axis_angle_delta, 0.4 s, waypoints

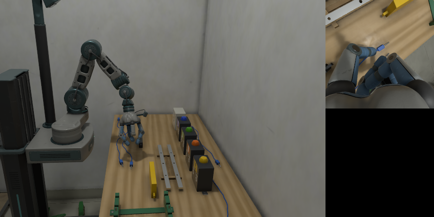R 382 14 114, 11 -44 -89, -97 -25 0, 30, tips 0 -24 158, -23 0 99, 0 25 158, 10 0 138. Base. Camera 373 -1263 770, 12 93 -34, 99 -11 4

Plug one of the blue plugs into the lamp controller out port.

position: -0.4 -0.6 -5.6; rotation: -0.15 -0.03 -0.99 16.8; gripper: 2.9; thumb: 0.0 0.0 0.1; index: 0.0 0.0 0.0; middle: 0.0 0.0 0.0; ring: 0.2 0.0 -0.1
